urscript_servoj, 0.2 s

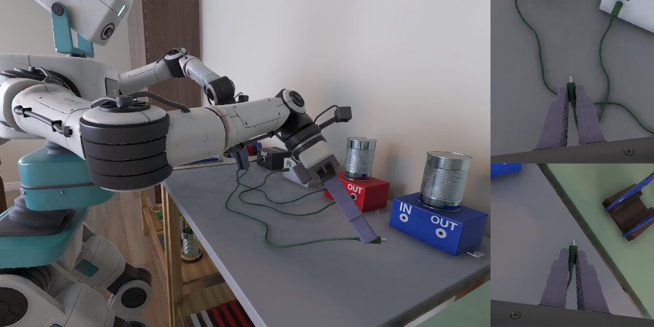R joints 77 58 -73 94 -138 95 -120, 580 -477 73, 37 -54 -76, -54 -79 29, 11. L joints 115 -1 -114 85 -85 80 -55, 513 7 71, 34 24 -91, 69 -73 7, 12. Torso joints 251. Base. Camera 261 -803 295, 29 92 -25, 95 -30 2
servoj([1.3385, 1.0079, -1.2756, 1.6427, -2.4022, 1.6542, -2.0996]) # right
rq_move(232) # right
servoj([2.0008, -0.0173, -1.9870, 1.4761, -1.4817, 1.4027, -0.9517]) # left
rq_move(232) # left
set_torso([0.251])
set_base([0.000, 0.000, 0.0000])

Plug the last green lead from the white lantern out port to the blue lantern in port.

servoj([1.3570, 0.9279, -1.3217, 1.5877, -2.4584, 1.6114, -2.2167]) # right
rq_move(255) # right
servoj([1.9761, -0.0304, -1.9957, 1.3934, -1.5220, 1.3330, -1.1079]) # left
rq_move(255) # left
set_torso([0.252])
